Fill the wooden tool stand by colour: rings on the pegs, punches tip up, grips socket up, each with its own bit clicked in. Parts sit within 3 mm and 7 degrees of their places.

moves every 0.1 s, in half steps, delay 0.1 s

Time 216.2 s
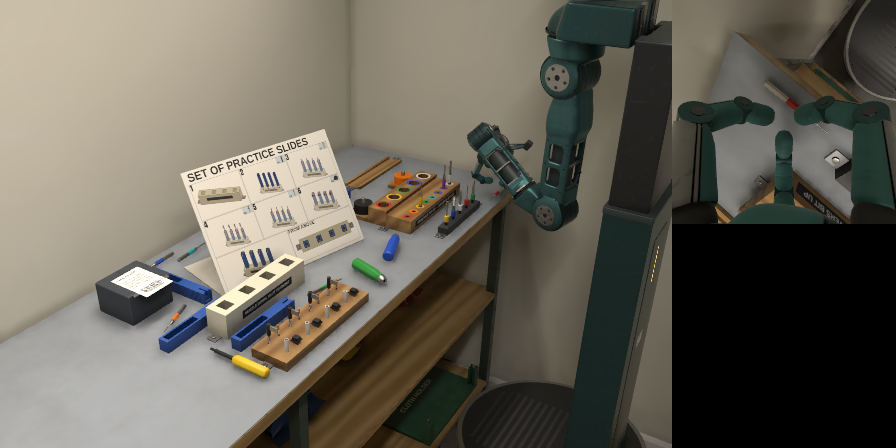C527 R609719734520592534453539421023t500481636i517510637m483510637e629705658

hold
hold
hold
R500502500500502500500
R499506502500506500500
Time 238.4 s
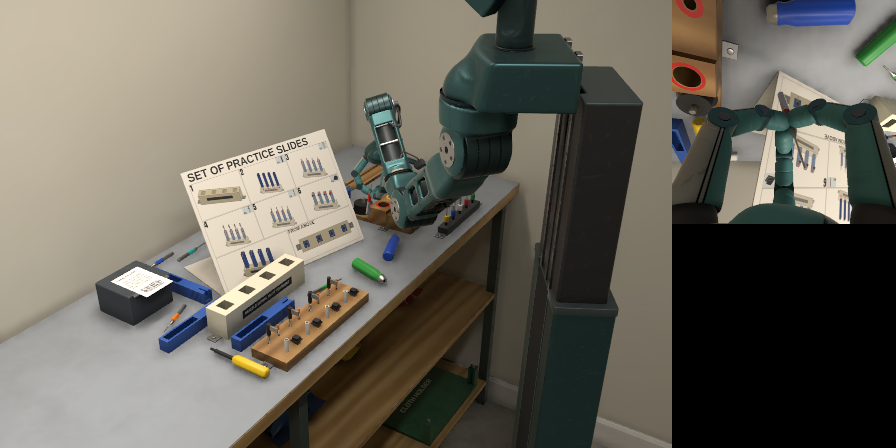C527 R519700672473596493430475434002t500497639i511507637m489507637e537676612

R600524557486516492500i486496490m513496490
R575518546490510493500i486496490m513496490
R545512531493506494500i486496490m513496490
R519506514i486496490m513496490
R505502504i486496490m513496490
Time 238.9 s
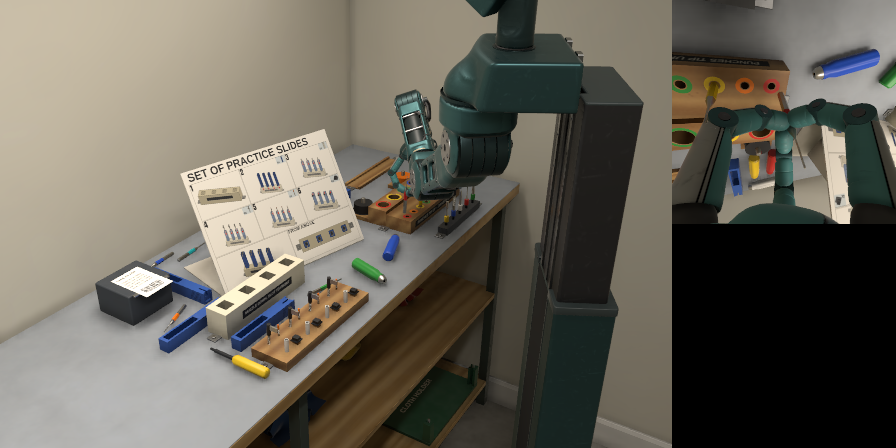C527 R541705684477596484420472447002t500497639i511507637m489507637e547666622

Ri486496490m513496490
Ri486496490m513496490
Ri486496490m513496490
R500502500505500495500i486496490m513496490
R498506499508500492500i486496490m513496490
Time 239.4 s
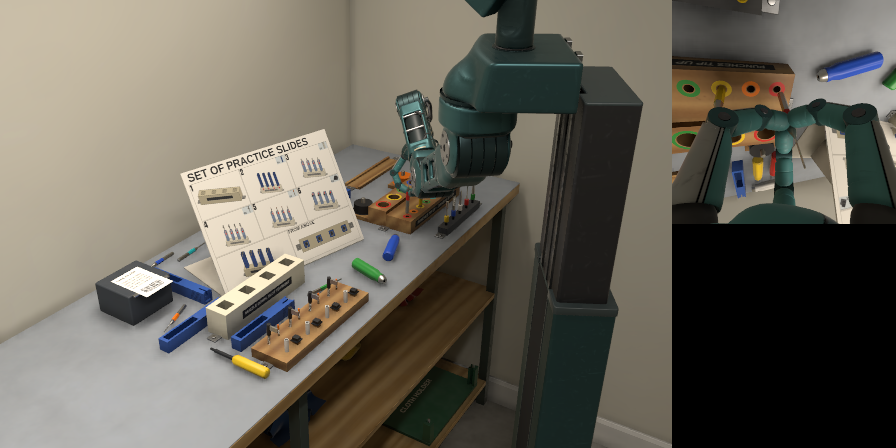C527 R541705685477596484420472447002t500497639i511507637m489507637e547665622

R499510498i486496490m513496490
R499512498i486496490m513496490
R502512501i486496490m513496490
R501512502i486496490m513496490
R500512500i486496490m513496490
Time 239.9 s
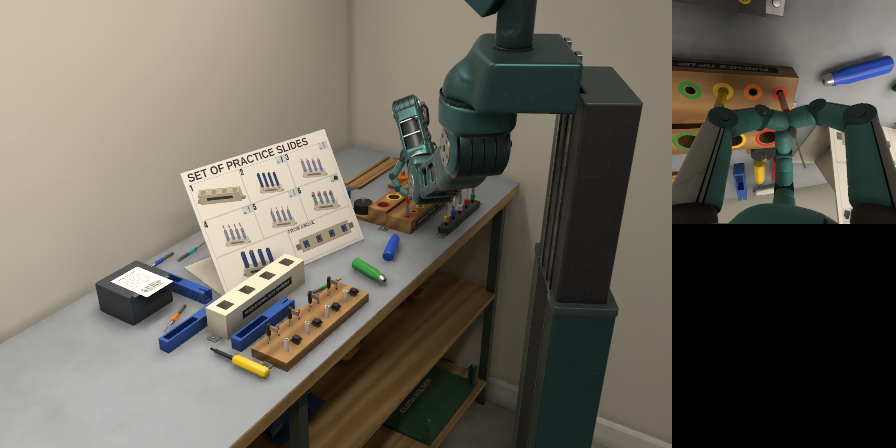C527 R541708685481597488419477446002t500497639i511507637m489507637e546668620

R498512499i486496490m513496490
R499512498i486496490m513496490
R500510500i486496490m513496490
R500510500i486496490m513496490
R502512501i486496490m513496490
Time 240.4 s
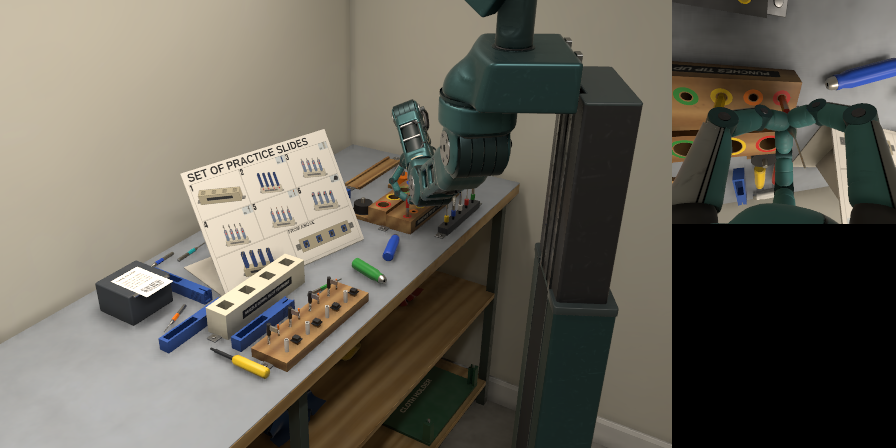C527 R541711685481597488419477446002t500497639i511507637m489507637e546669620

R501512498i486496490m513496490
R501512498i486496490m513496490
R500512500i486496490m513496490
R500512500i486496490m513496490
R500510500i486496490m513496490
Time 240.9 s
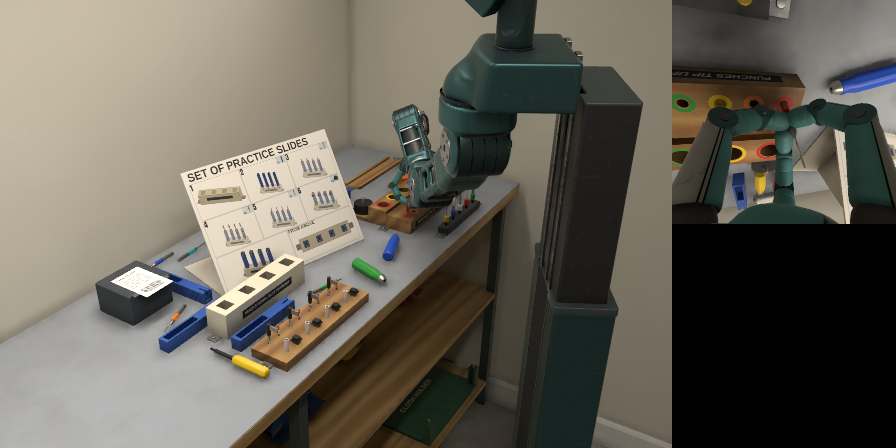C527 R541714685481597488419477446002t500497639i511507637m489507637e546670619

R500508500i486496490m513496490
Ri486496490m513496490
Ri486496490m513496490
Ri486496490m513496490
Ri486496490m513496490
R500500500t500503498i493498495m507498495
Rt500501500i499500500m501500500
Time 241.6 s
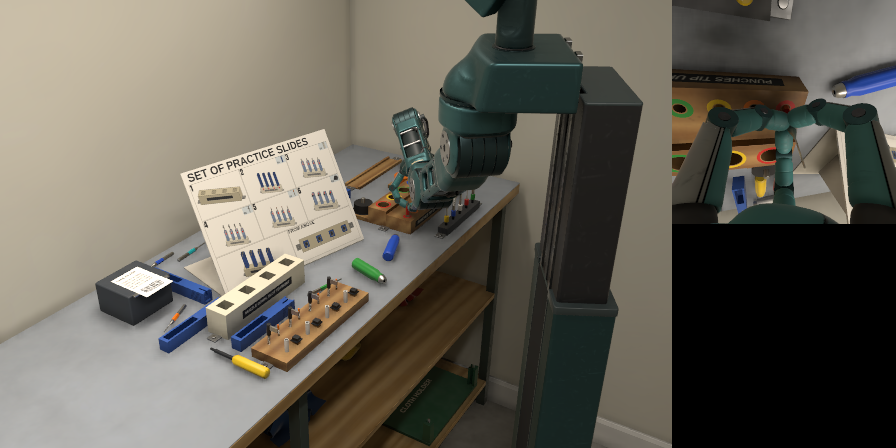C527 R542716685481597488419477446002t500497639i511507637m489507637e546670619

Rt500499500i501500500m499500500
Rt500498500i502501500m498501500
Rt500497500i502501500m498501500
Rt500497500i503502500m497502500
Rt500488499i507504500m493504500
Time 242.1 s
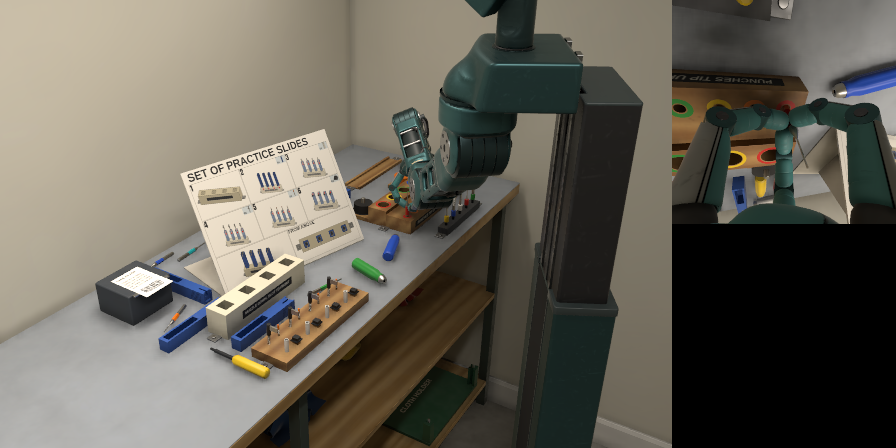C527 R542716685481597488419477446006t500495639i513507637m487507637e546670619

Rt500487498i506504499m493504499
Rt500490498i503502499m496502499
Ri500500499m501500500
Ri497499500m503498500
hold
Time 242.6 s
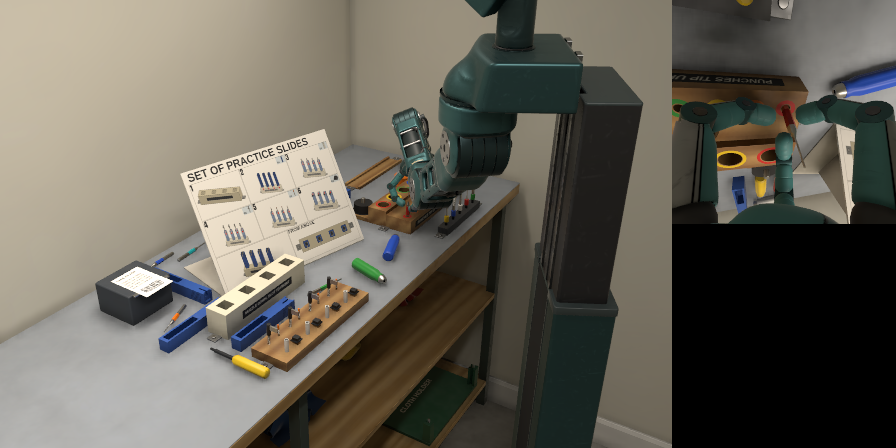C527 R542716685481597488419477446024t500482637i519511636m481511636e546670619

Rm502499500
hold
hold
R500488500
R500474500
R500458500
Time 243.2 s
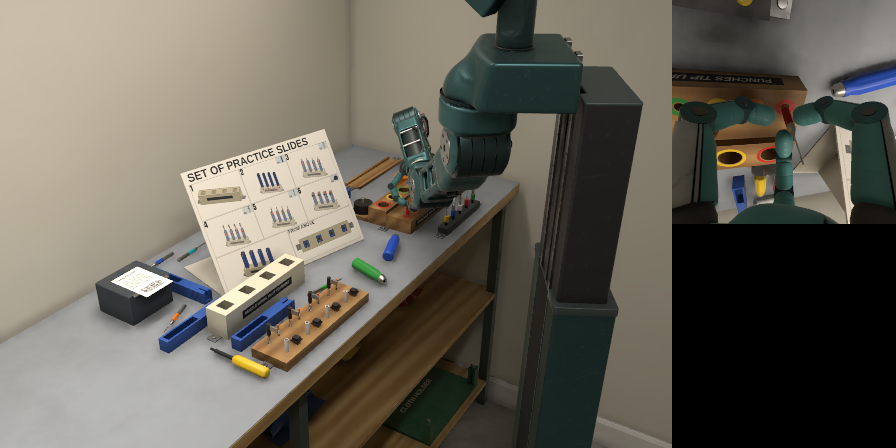C527 R541714685481597488419477446021t500481637i516509637m484509637e546670619

R501448498
R500438500
R500436500
R500434500
R500440500
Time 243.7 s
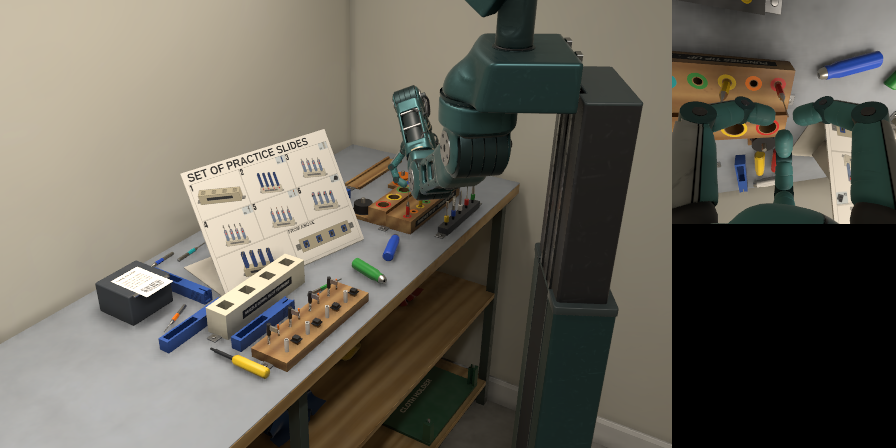C527 R542700685481597488419477446021t500481637i516509637m484509637e546666622

R500460500
hold
hold
R498500499
hold
hold
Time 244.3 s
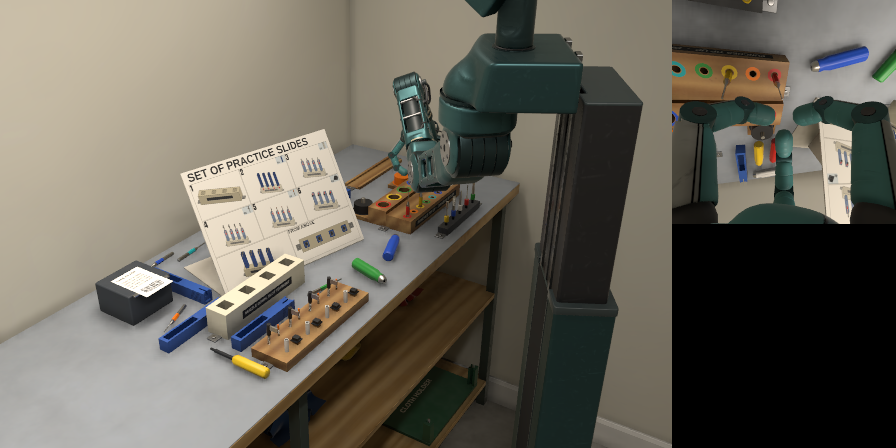C527 R541693685481597488419477446021t500481637i516509637m484509637e546662624

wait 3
Rt500503501i499499502m501500502
Rt500514506i499500511m497502512
Rt500531507i502501520m502499519
Rt500543499i501500520m502499520
Rt500537493i498499513m503498512
Rt500523490
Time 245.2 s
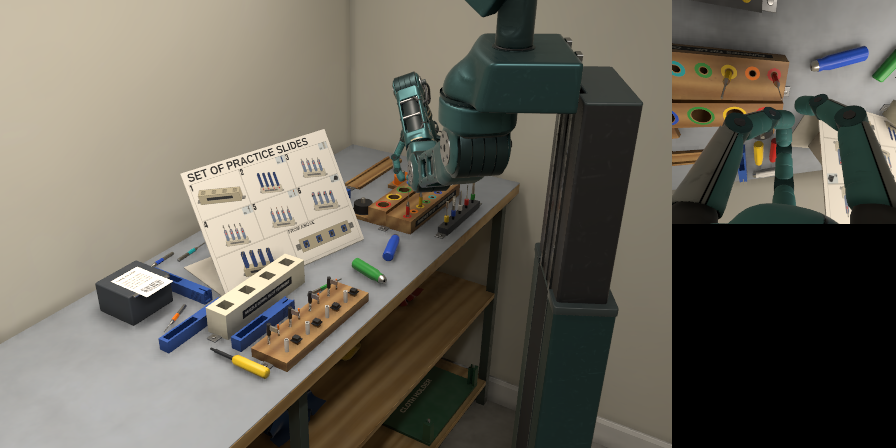C527 R541693685481597488419477446014t500503645i519511653m481511653e545662624

Rt500507496m502499501
Rt500499500i497498499m502499500
Rt500491506i494496492m504498492
Rt500484509i494496475m504497475
Rt500477512i500500458m498501458
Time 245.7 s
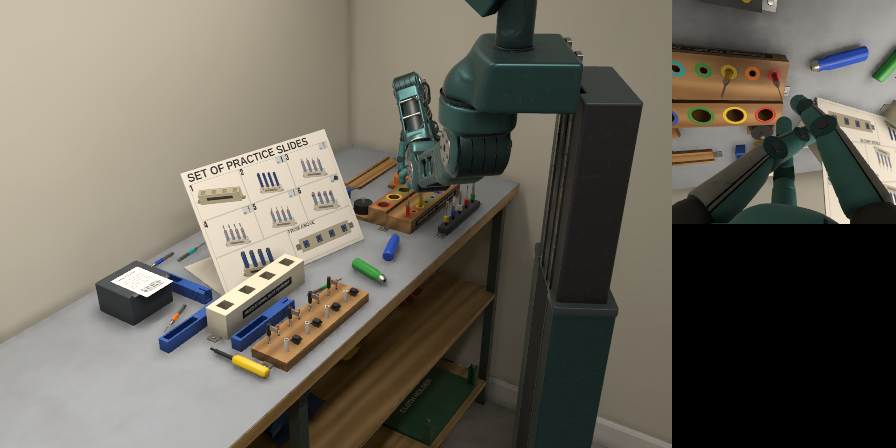C527 R541693685481597488419477446027t500531638i515509661m485509661e545662624

Rt500481508i508505461m493504464
Rt500482510i508505473
Rt500485509i501500484m501499486
Rt500491504i502501496m498501494
Rm498501497
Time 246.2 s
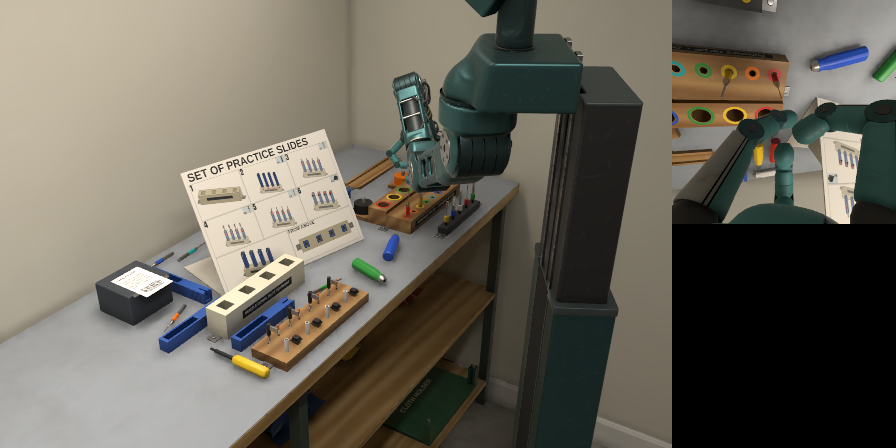C527 R541693685481597488419477446012t500507650i516509614m485509615e545662624

R485500494500494500500
R459500482501486502500
R430504468500474506500
R408512452500462508500
R399518439502454509500
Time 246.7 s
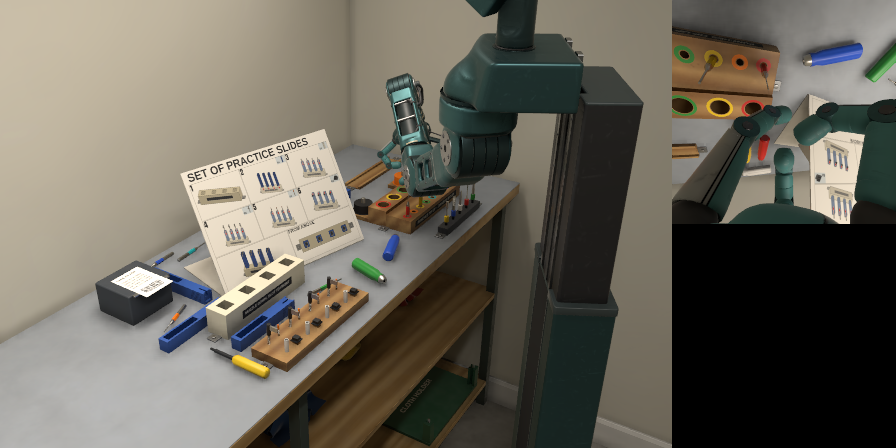C527 R534693682480597486425476439010t500500652i517510613m483510613e542665622

R399522429502452509500
R407522422502450509500
R413524418500450506500
R418526413502450507500
R424528406502448507500
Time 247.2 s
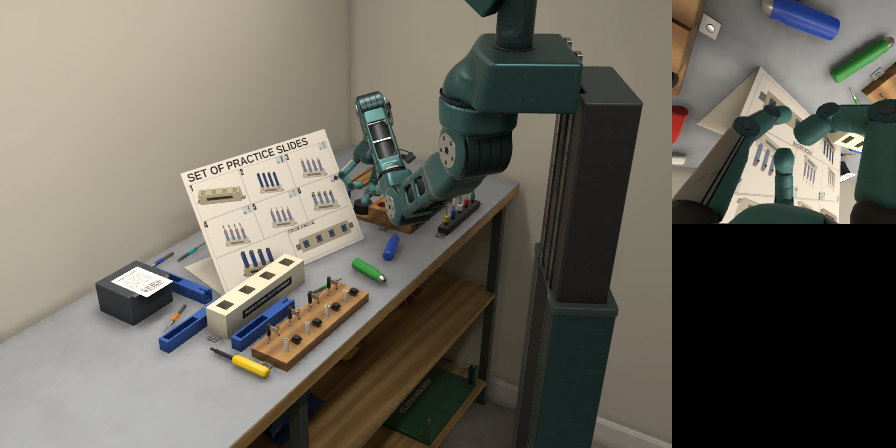C527 R509699663481596479459473413010t500500652i517510613m483510613e532677610

R432528400502446507500
R440528396502446507500
R447528392502446507500
R456530390504446507500
R463532388504446507500
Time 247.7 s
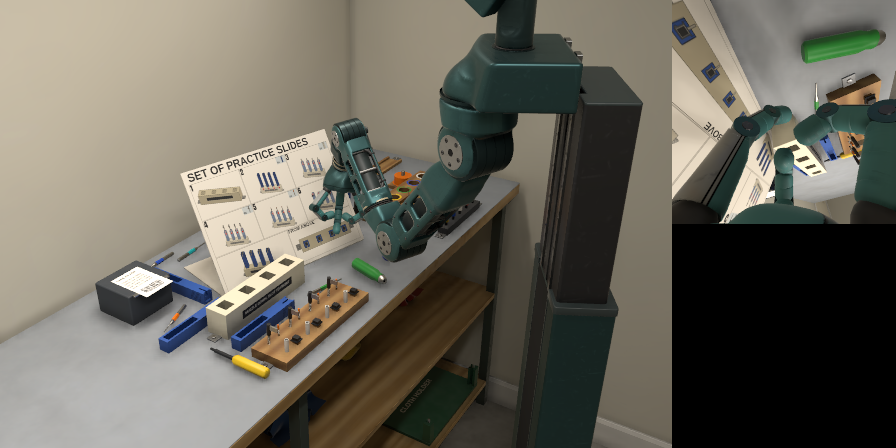C527 R492706638487596475505475403010t500500652i517510613m483510613e528689593

R472534384504444507500
R479532395505450505500
R488530416505460505500
R494522446501474504500
R498510477
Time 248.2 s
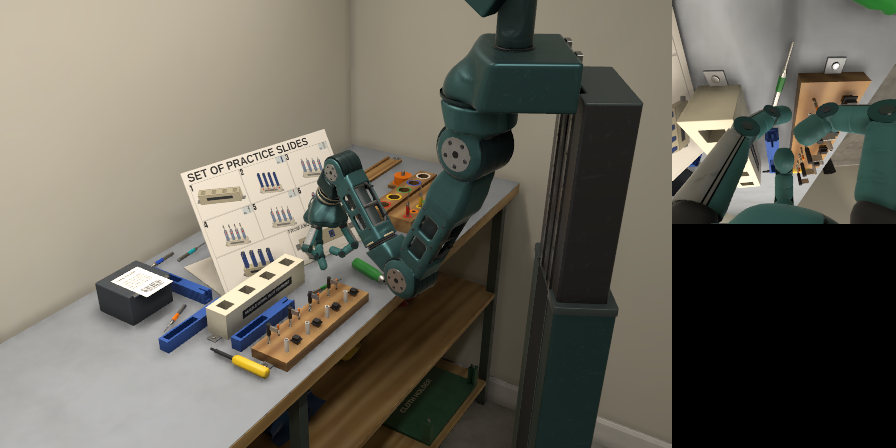C527 R486714611494597476548481414010t500500652i517510613m483510613e532698574

hold
R499500502500500500500
hold
hold
R500518500
